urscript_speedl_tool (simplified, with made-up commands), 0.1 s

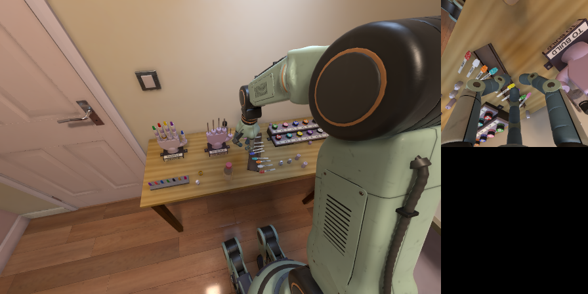R 110 517 438, 3 100 5, -40 -3 92, 19, tips 0 -17 147, 15 9 147, -15 9 147. Base. Camera 1301, 0 77 63, 100 0 0

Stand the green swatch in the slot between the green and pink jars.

speedl(in_tool([-0.106, 0.078, -0.042, 0.01, -0.22, -1.14]), a=5)
rq_move(235)
set_thumb([0.000, 0.013, 0.001])
set_index([-0.009, -0.010, 0.003])
set_middle([0.000, 0.000, 0.000])
set_base([0.000, 0.000, 0.00])
